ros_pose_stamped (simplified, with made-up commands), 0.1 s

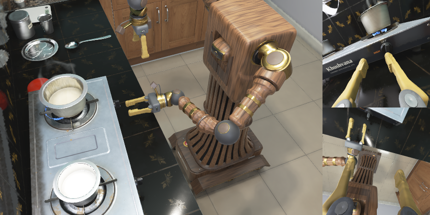R 494 -52 290, 0 0 -100, 0 -100 0, 100. L 591 65 76, 100 -8 0, -8 -99 -13, 45. Camera 768 872 1049, -24 -60 -77, -93 37 0
right_pose: {position: {x: 0.4938, y: -0.0522, z: 0.2898}, orientation: {x: 1.000, y: 0.000, z: -0.001, w: 0.001}}
right_gripper: {position: 0.1000}
left_pose: {position: {x: 0.5910, y: 0.0655, z: 0.0760}, orientation: {x: -0.705, y: 0.076, z: -0.705, w: 0.019}}
left_gripper: {position: 0.0451}

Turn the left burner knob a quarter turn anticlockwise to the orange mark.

right_pose: {position: {x: 0.4938, y: -0.0522, z: 0.2898}, orientation: {x: 1.000, y: 0.000, z: 0.000, w: 0.001}}
left_pose: {position: {x: 0.5919, y: 0.1347, z: 0.0759}, orientation: {x: -0.703, y: 0.062, z: -0.708, w: 0.011}}
